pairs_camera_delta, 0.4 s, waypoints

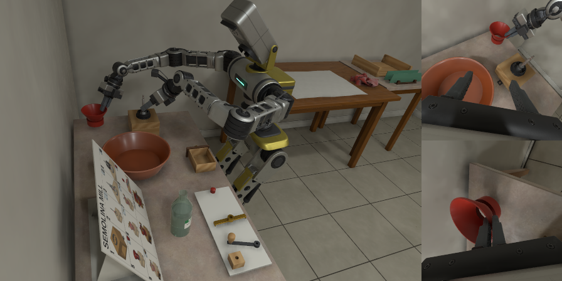R -519 -153 1457, -44 89 13, 48 11 87, 5. L -248 -148 1227, -71 35 61, 43 -47 77, 75. Base. Camera 856, 12 -81 -57

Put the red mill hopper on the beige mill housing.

R: position x=+57 y=-102 z=-71 rotation rx=+1.8 ry=+1.1 rz=-1.1 grip=-5 | L: position x=+0 y=+0 z=+0 | base forward=+0 left=+0 turn_left=+0.0
